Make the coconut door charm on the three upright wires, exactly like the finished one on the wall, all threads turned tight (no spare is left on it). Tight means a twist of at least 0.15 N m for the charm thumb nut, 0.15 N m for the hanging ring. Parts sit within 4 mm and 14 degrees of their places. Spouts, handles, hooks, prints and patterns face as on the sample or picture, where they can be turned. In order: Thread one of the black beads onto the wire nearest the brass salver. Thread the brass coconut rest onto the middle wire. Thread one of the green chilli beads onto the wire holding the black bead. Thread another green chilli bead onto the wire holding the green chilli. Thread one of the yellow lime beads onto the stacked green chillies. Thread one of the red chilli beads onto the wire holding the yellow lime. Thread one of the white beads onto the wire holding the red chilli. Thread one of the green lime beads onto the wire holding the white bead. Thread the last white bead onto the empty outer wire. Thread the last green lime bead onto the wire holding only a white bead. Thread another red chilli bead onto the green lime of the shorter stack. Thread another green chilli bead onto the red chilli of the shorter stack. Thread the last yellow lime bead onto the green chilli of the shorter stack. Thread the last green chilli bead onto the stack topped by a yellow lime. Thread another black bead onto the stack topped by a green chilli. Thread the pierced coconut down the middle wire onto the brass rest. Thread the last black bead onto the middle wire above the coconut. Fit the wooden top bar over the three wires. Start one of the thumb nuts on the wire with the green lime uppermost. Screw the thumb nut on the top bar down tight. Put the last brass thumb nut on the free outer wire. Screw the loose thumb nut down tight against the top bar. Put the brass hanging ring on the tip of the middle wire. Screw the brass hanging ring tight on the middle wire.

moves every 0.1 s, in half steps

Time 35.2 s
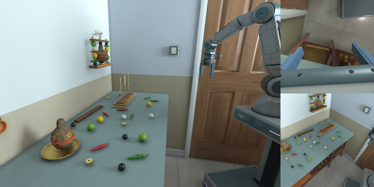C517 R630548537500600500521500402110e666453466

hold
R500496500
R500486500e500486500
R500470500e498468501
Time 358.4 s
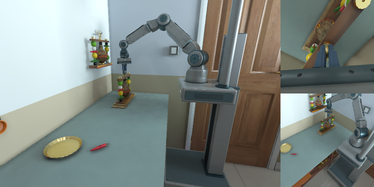C517 R468548563500600500412500452006e546449557

R500500500500614500500e491488469
R500500500500614500500
R501500502500614500500
R501498502500614500500
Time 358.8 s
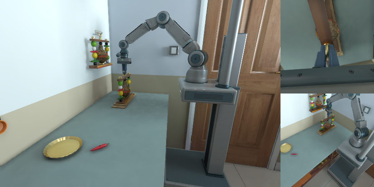C517 R468548563500600500406500534006e544446550

R501498502500614500500e491494471
R501498502500614500500
R500498500500600500500
R500498500500558500500
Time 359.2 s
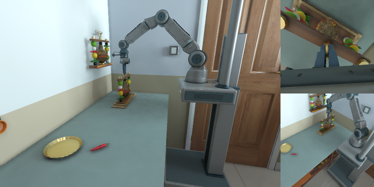C517 R468549563501600500465500593006e542445544

hold
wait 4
R502496501
hold
hold
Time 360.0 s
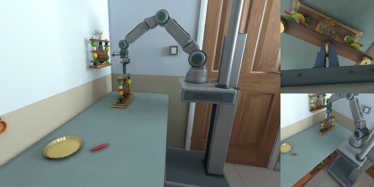C517 R468548563500600500467500594006e542445543

R502496501500500500540
R501496502500500500540
R500498500500500500531
hold
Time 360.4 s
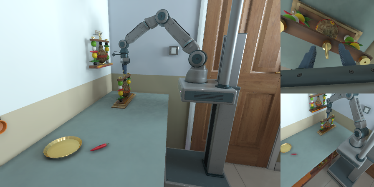C517 R468548563500600500467500594050e542445543

R502502499500486500500
R502500499500444500500
R500500500500406500500e509506531
R500502500500388500500
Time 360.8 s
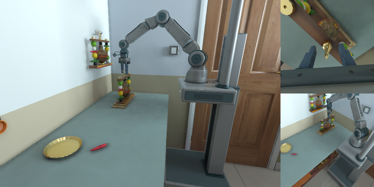C517 R468548563500600500435500576050e543445546

R500500500500386500500
R499498498500386500500e510508534
R499500498500386500500
R501502502500386500500
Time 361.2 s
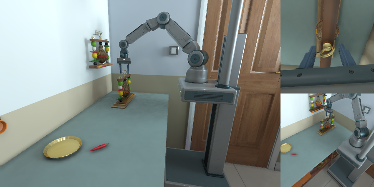C517 R468548563500600500400500490050e545447553

R501500502500386500500e511514536
R500498500499386498500
R500500500499388498500
R500500500500388500500e510518534
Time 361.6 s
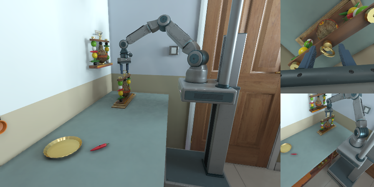C517 R468548563501600500433500426050e547450560

R500500500500386500500
R500500500500386500500
R499502498500386500500
R500500500500386500500e509524537
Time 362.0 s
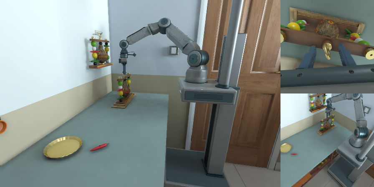C517 R468548563500600500521500402050e549454567

R501500502500386500500
R501500502500386500500
R499500498500386500500e507528529
R501500498500386500500
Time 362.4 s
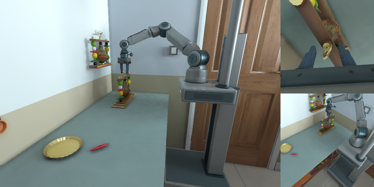C517 R468548563500600500587500451050e551460574

R501500502500386500500
R500500500500386500500e504530526
R499500498500386500500
R500500500500386500500
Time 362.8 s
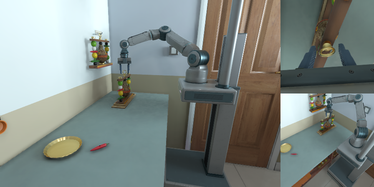C517 R468548563500600500597500523050e552466580

R500500500500386500500e501530523
R500500500500386500500
R501500502500402500500
R500500500500442500500e501518510
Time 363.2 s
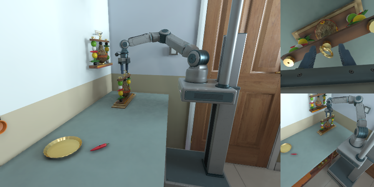C517 R468548563500600500546500589050e552471584

hold
hold
hold
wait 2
R500502500
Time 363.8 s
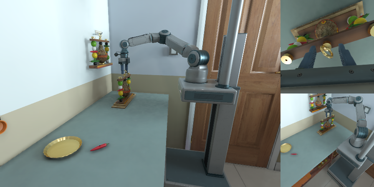C517 R468548563500600500544500590050e552473585

hold
hold
hold
R500500500500500500460
R500500500500500500460
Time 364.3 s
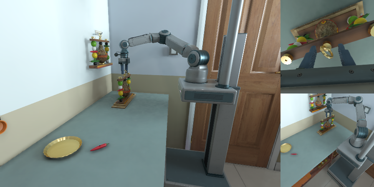C517 R468548563500600500544500590034e552473585

R500500500500500500460
R500500500500500500480
hold
hold
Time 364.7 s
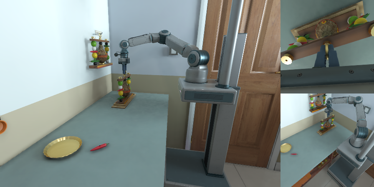C517 R468548563500600500544500590006e552473585

hold
hold
R500500500500514500500
R500500500500556500500
R500500500500594500500e500476485
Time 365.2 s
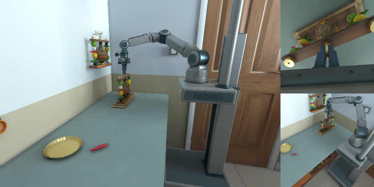C517 R468548563500600500552500586006e552471584

R500500500500612500500
R500500500500614500500e496472478
R500500500500614500500
R500500500500614500500e495472476
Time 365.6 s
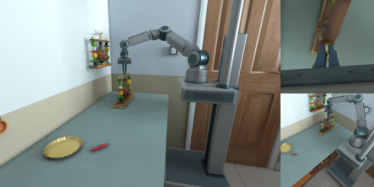C517 R468548563500600500599500511006e552465579

R500500500500614500500
R500500500500614500500
R500500500500614500500e494474473
R500500500500614500500
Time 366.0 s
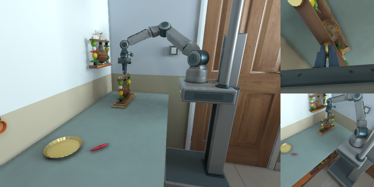C517 R468548563500600500574500433006e551459573

R500500500500614500500
R500500500500614500500e491480471
R500500500500614500500
R500500500500614500500
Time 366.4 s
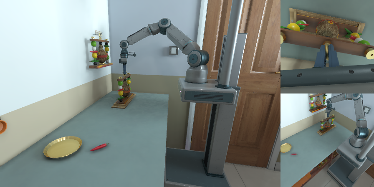C517 R468548563500600500499500400006e549454567

R498500501500614500500e490480467
R498500501500614500500
R500500500500614500500
R500500500500614500500e491486469
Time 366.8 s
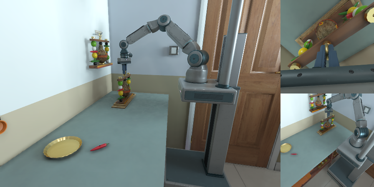C517 R468548563500600500424500435006e547450559

R500500500500614500500
R500500500500614500500
R500500500500614500500
R500500500500614500500e489492472
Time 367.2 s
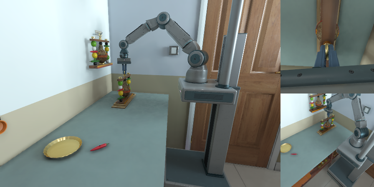C517 R468549563500600500401500513006e545447552

R500500500500614500500
R500500500500614500500
R500500500500614500500
R500500500500600500500
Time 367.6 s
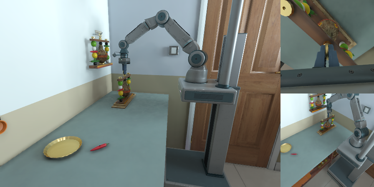C517 R468549563500600500436500577006e542445545

R500500500500558500500e497498489
hold
hold
R500500500500500500540
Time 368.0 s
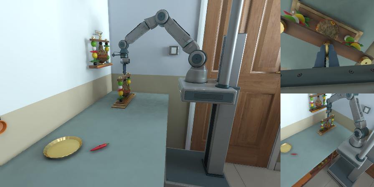C517 R468549563500600500467500595006e542445544

R500500500500500500540
R500500500500498500534
hold
R500500500500500500500
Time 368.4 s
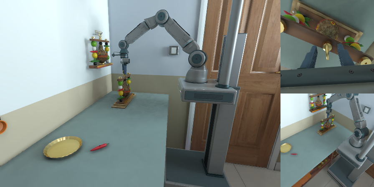C517 R468549563500600500467500594046e542445544

hold
R500500500500498500500
R500500500500466500500
R500500500500422500500
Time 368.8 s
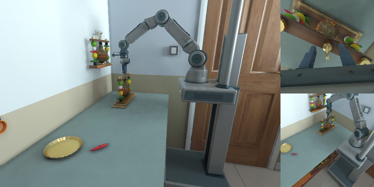C517 R468549563500600500458500591050e542445544

R502500501500394500500
R502498501500386500500e513506536
R500500500500386500500
R498500501500386500500
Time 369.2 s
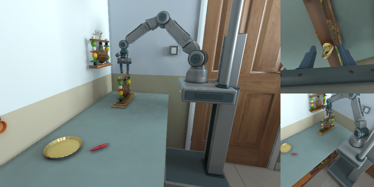C517 R468548563500600500409500542050e544446551

R500500500500386500500e511512536
R500500500500388500500
R502500501500388500500
R499500498500386500500
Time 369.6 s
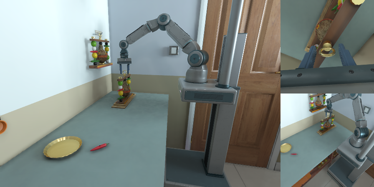C517 R468548563500600500413500451050e547449558

R499500498499386498500e509520537
R500500500499386498500
R501502502500386500500
R500500500500386500500
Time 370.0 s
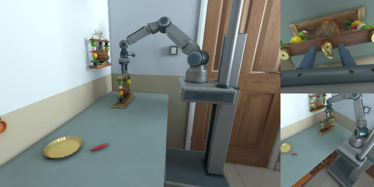C517 R468549563500600500479500402050e548453565

R500500500500386500500e508526535
R500500500500386500500
R500500500500386500500
R499500498500386500500e505526532
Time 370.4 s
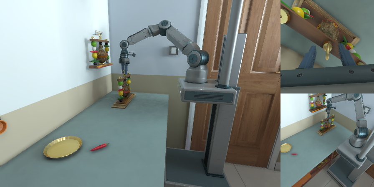C517 R468548563500600500560500420050e550458572

R500500500500386500500
R501500502500388500500
R502500499500388500500e504532528
R499500498500386500500
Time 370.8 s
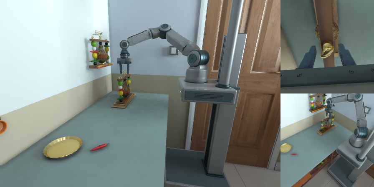C517 R468548563500600500598500480050e551464578

R501502502500386500500
R500500500500386500500e502530522
R499500498500386500500
R500500500500388500500
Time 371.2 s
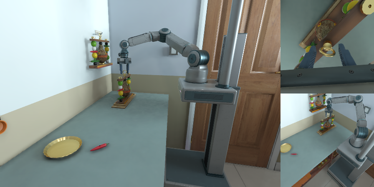C517 R468548563500600500573500569050e552470583

R500500500500420500500e500522515
R500500500500464500500
hold
hold
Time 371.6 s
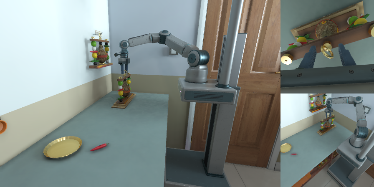C517 R468548563500600500543500590050e552473585

R500500500500502500460
R500500500500500500460
R500500500500500500467
hold
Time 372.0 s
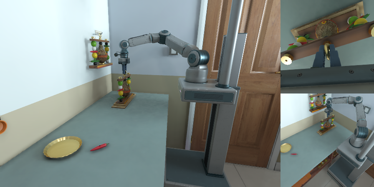C517 R468548563500600500543500590010e552473585

hold
R500500500
hold
hold
R500500500500502500500
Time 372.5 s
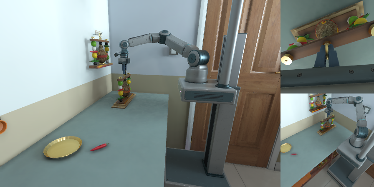C517 R468548563500600500544500590006e552473585

R500500500500534500500
R500500500500578500500
R500500500500606500500e499474482
R500500500500612500500
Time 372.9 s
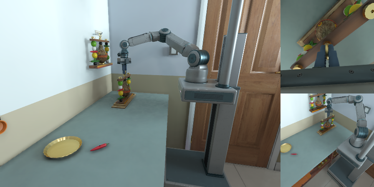C517 R468548563500600500574500568006e552469582

R500500500500614500500e496472478
R500500500500614500500
R500500500500614500500e495474476
R500500500500614500500
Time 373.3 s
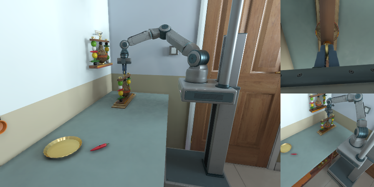C517 R468548563500600500599500490006e551463578

R500500500500614500500
R500500500500614500500e492474473
R500500500500614500500
R500500500500614500500
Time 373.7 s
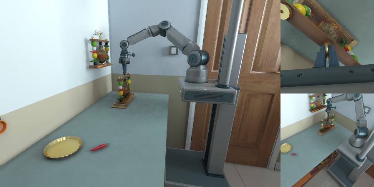C517 R468548563500600500558500419006e550457571

R500500500500614500500e493478469
R500500500500614500500
R498500501500614500500
R498500501500614500500e491482469
